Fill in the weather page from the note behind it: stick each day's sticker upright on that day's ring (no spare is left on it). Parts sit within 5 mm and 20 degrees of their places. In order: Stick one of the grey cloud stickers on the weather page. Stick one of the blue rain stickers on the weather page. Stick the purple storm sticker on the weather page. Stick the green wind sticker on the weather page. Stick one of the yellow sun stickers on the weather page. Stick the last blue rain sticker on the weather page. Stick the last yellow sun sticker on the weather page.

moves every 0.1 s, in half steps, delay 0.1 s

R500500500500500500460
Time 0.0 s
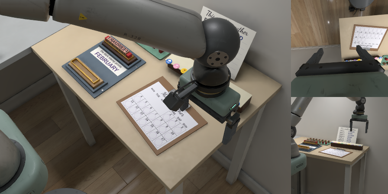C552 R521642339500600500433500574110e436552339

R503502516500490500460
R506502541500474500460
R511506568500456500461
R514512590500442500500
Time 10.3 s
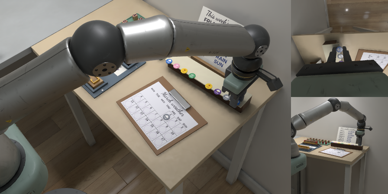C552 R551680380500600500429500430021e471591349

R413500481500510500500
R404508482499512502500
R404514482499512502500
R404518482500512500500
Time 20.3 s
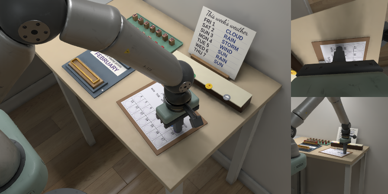C552 R508692366500600500416500446000e453565343

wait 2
R500494500
R501474504500500500531
R507454526500496500500
R517448551500492500500
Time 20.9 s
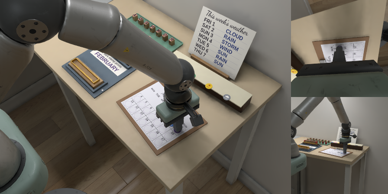C552 R508689367500600500416500446000e452564343

R524454573500490500500
R525464582500488500500
R527474589500488500500
R528482591500488500500
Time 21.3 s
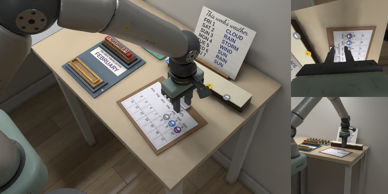C552 R513680381500600500420500440031e451564348

R530492592500488500500
R531500590500488500500
R525508582503490499500
R519510564503492499500
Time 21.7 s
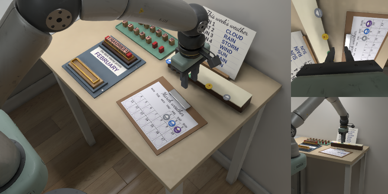C552 R520677401499600499426499433031e456572357

R513506535
R504502512500498500500
hold
hold
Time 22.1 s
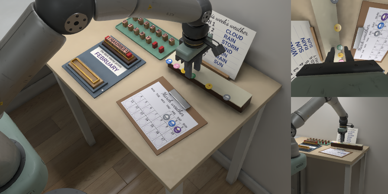C552 R523679410500600500429500430031e459577362

R500514500
R501524498
R501520498
hold
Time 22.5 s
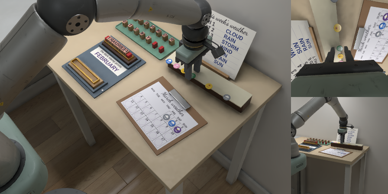C552 R523681410500600500429500430031e460578362

hold
R500500500500498500488
hold
hold
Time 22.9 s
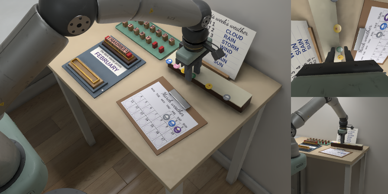C552 R523682410500600500429500429021e460579362

hold
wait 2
R500490500
R494480500500502500500
R465482491500506500500
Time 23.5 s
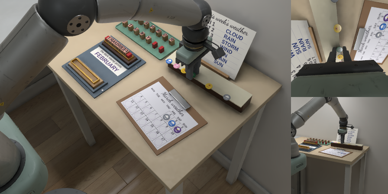C552 R523681410500600500429500429021e460578362

R435492480500508500500
R420500475500510500500
R412508474500512500500
R409516475500512500500
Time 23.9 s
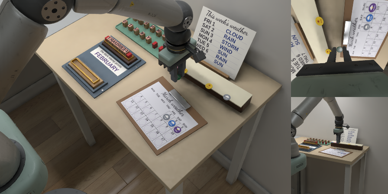C552 R508679406500600500425500434021e453569360

R409520475500512500500
R412524474499512502500
R413526475499512502500
R427530479500510500500
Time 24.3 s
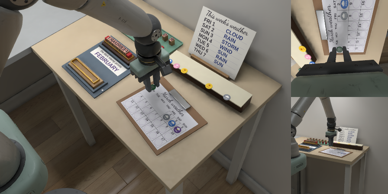C552 R488684400500600500419500442021e443560359

R442528485500508500500
R467518490
R489506496499502502500
hold
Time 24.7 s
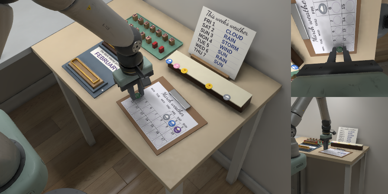C552 R478689397500600501416501446021e439558360

hold
R500512500
R500522500
R500516500
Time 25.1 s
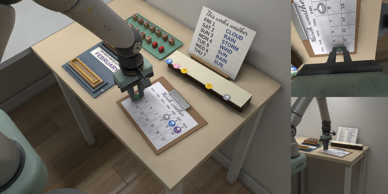C552 R478691397500600500416500446021e440558360

R500506500500500500508
hold
hold
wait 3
R500494500
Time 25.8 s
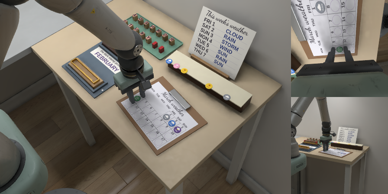C552 R478692397500600500416500446029e441559361

R501488498
R501488498
R500494500500500500471
R499500502
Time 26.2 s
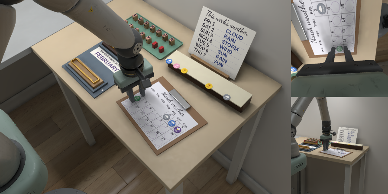C552 R478690397500600500416500446029e440558360

R498504499
R500508500
R500510500
R500512500
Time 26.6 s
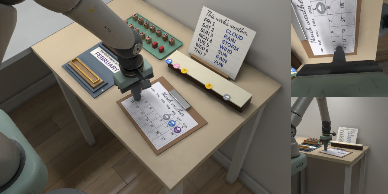C552 R478691397500600500416500446000e440559360

R500512500
R500512500
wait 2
R500492500
R504472501500500500531e480486497
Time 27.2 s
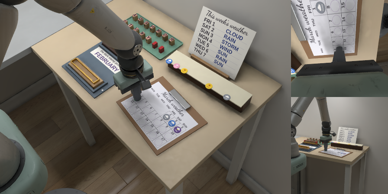C552 R478692397500600500416500446000e441559361

R522456510500496500500e483486494
R543450522500492500500e499494491
R564456530500488500500
R574462536500488500500
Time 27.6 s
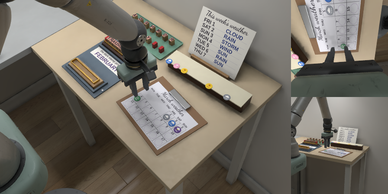C552 R483684400500600500417500444031e439557359

R580474538500488500500
R579484540500488500500
R581492540500488500500
R582500538501488498500
